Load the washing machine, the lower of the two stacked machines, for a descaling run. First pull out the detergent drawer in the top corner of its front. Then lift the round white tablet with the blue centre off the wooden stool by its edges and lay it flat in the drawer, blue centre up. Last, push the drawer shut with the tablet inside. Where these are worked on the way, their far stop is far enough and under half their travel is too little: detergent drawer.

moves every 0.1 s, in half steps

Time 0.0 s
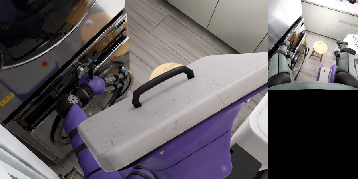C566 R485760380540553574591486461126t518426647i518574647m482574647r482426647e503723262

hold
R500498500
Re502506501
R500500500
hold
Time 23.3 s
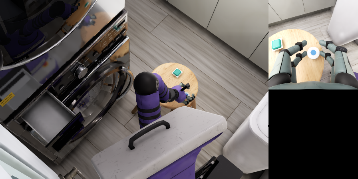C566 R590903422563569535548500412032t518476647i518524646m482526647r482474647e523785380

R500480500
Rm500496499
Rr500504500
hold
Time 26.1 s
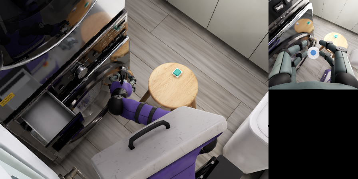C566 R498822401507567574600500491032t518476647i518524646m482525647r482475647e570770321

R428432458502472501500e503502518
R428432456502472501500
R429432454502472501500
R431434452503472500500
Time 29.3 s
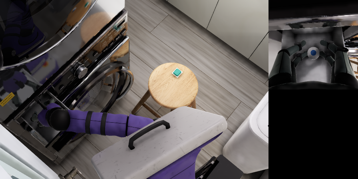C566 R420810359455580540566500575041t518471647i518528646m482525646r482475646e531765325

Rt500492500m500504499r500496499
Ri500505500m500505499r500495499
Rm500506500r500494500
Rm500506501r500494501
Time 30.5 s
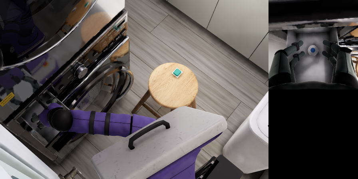C566 R424804357455580540566500575054t518465647i518535646m482535647r482466646e534764325

R534438471503500502500
R542430467505500507500
R551428461507500508500
R558434456507500508500
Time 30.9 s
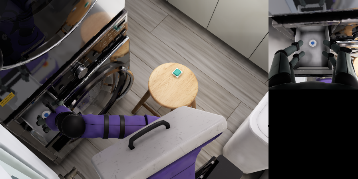C566 R433788349451576543566500575054t518465647i518535646m482535647r482466646e542764326

R568452447
R573474440498498499500e548506517
R569504440498498496500
R561530446
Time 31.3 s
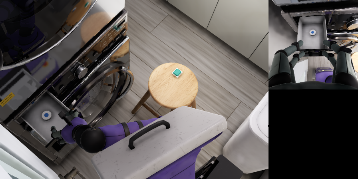C566 R448785336450575543565500576054t518465647i518535646m482535647r482466646e554766329

R546548455503502500500
R531558468505502504500
R518558481507502508500
R507554491507502511500
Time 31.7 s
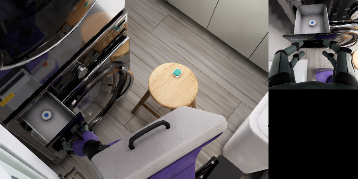C566 R454797330448571547566500575054t518465647i518535646m482535647r482466646e562768331

R494544501505502507500
R489532507503500502500
R492516507502500501500
hold
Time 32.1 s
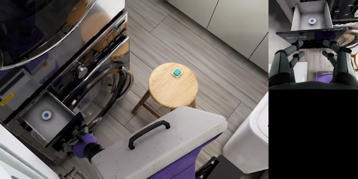C566 R453803331446569549567500574054t518465647i518535646m482535647r482466646e564768330

R500500500
hold
R499500502
R490500510
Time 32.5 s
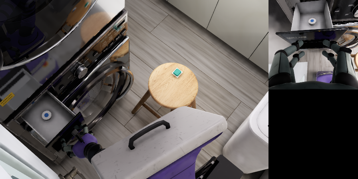C566 R453803331446569549567500574054t518465647i518535646m482535647r482466646e564768330

R478500518
R468500528
R460498534
R451498543
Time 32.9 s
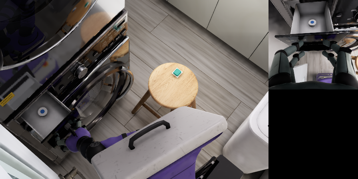C566 R445803337446569549567500574053t518465647i518535646m482535647r482466646e560767329

R445500546
R446500549
R447500547
R450500544t501499500
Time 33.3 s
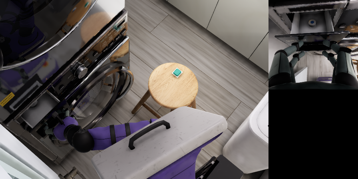C566 R433803348446569549567500574054t518465647i518535646m482535647r482466646e551765327

R455500538
R460500534
R465500531
R472498526
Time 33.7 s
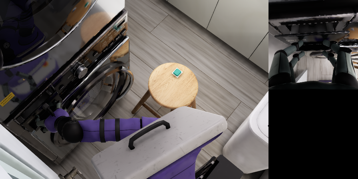C566 R425803355446569549567500574054t519465647i518535646m482535647r482466646e543764326

R475498521
R478500518
R483500515
R491500508
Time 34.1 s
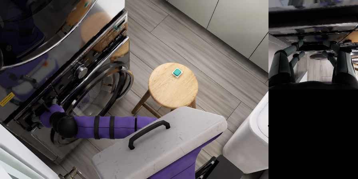C566 R421803359446569549567500574054t519465647i518535646m482535647r482466646e538764326

hold
R499500502
hold
R501498498t500497500i500503500m500503500r500497500
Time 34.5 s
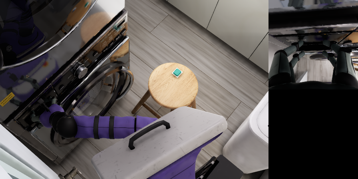C566 R421803359446569549567500574054t519465647i518535646m482535647r482466646e538764325

R514492488t500490500i500508500m500508500r500491500
R529484477r500492500
R539478467t500495500
R543476462
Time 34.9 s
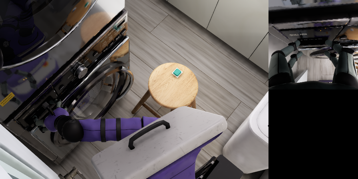C566 R427799353446569549567500574070t519456647i518542646m482542647r482458646e543764326

R541476464
R536478467500500500500
R530482472
R523486480
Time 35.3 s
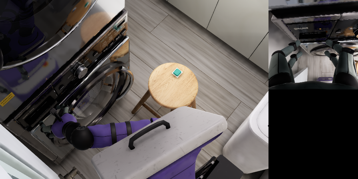C566 R435795346445568549567500574070t519457647i518542646m482543647r482458646e550765327

R513492490
hold
hold
hold
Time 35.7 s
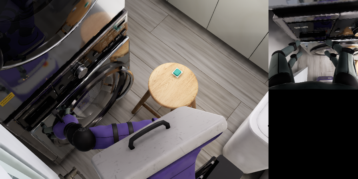C566 R436794346446568549567500574070t519457647i518542646m482543647r482458646e551765327

hold
hold
hold
hold
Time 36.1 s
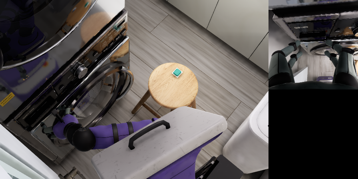C566 R436794346446568549567500574070t519457647i518542646m482543647r482458646e551765327

hold
hold
hold
hold
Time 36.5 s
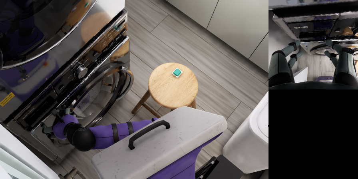C566 R436794346446568549567500574070t519457647i518542646m482543647r482458646e551765327

hold
hold
hold
hold
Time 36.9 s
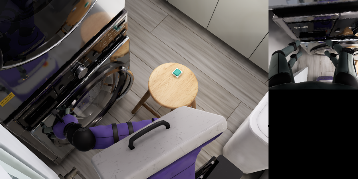C566 R436794346446568549567500574070t519457647i518542646m482543647r482458646e551765327

done
